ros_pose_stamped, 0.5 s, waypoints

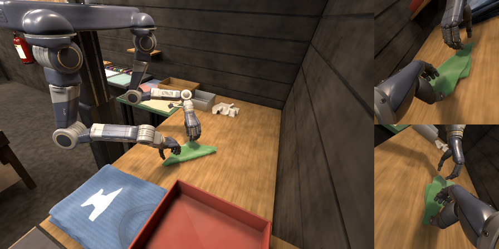R 352 1 858, 2 7 -100, 27 96 7, 45, tips 14 17 124, 21 77 126, 4 77 125, -13 78 122, -28 80 110. L 385 178 865, 12 -12 -99, -70 69 -17, 45, tips 15 -17 124, 21 -77 126, 4 -77 125, -12 -78 122, -28 -79 110. Base. Camera 701 -535 1469, -36 75 -55, 89 46 5
right_pose: {position: {x: 0.3522, y: 0.0009, z: 0.8580}, orientation: {x: 0.135, y: 0.990, z: 0.035, w: 0.003}}
right_gripper: {position: 0.0454}
right_thumb: {thumb_x: 0.0145, thumb_y: 0.0169, thumb_z: 0.1244}
right_index: {index_x: 0.0211, index_y: 0.0772, index_z: 0.1257}
right_middle: {middle_x: 0.0040, middle_y: 0.0774, middle_z: 0.1253}
right_ring: {ring_x: -0.0130, ring_y: 0.0779, ring_z: 0.1216}
right_little: {little_x: -0.0280, little_y: 0.0800, little_z: 0.1095}
left_pose: {position: {x: 0.3854, y: 0.1779, z: 0.8654}, orientation: {x: -0.386, y: 0.919, z: -0.077, w: 0.031}}
left_gripper: {position: 0.0454}
left_thumb: {thumb_x: 0.0148, thumb_y: -0.0166, thumb_z: 0.1244}
left_index: {index_x: 0.0214, index_y: -0.0770, index_z: 0.1255}
left_middle: {middle_x: 0.0041, middle_y: -0.0771, middle_z: 0.1253}
left_ring: {ring_x: -0.0124, ring_y: -0.0775, ring_z: 0.1218}
left_little: {little_x: -0.0278, little_y: -0.0793, little_z: 0.1096}
base: {forward: 0.0000, left: 0.0000, turn_left: 0.000}

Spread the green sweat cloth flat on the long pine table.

right_pose: {position: {x: 0.3533, y: 0.0008, z: 0.8234}, orientation: {x: 0.129, y: 0.991, z: 0.035, w: 0.003}}
right_gripper: {position: 0.0456}
right_thumb: {thumb_x: 0.0146, thumb_y: 0.0165, thumb_z: 0.1244}
right_index: {index_x: 0.0210, index_y: 0.0774, index_z: 0.1257}
right_middle: {middle_x: 0.0041, middle_y: 0.0775, middle_z: 0.1253}
right_ring: {ring_x: -0.0130, ring_y: 0.0781, ring_z: 0.1217}
right_little: {little_x: -0.0280, little_y: 0.0803, little_z: 0.1095}
left_pose: {position: {x: 0.3860, y: 0.1764, z: 0.8260}, orientation: {x: -0.386, y: 0.919, z: -0.077, w: 0.031}}
left_gripper: {position: 0.0456}
left_thumb: {thumb_x: 0.0150, thumb_y: -0.0168, thumb_z: 0.1244}
left_index: {index_x: 0.0214, index_y: -0.0771, index_z: 0.1255}
left_middle: {middle_x: 0.0041, middle_y: -0.0772, middle_z: 0.1253}
left_ring: {ring_x: -0.0124, ring_y: -0.0777, ring_z: 0.1218}
left_little: {little_x: -0.0277, little_y: -0.0787, little_z: 0.1095}
base: {forward: -0.0001, left: -0.0002, turn_left: 0.000}
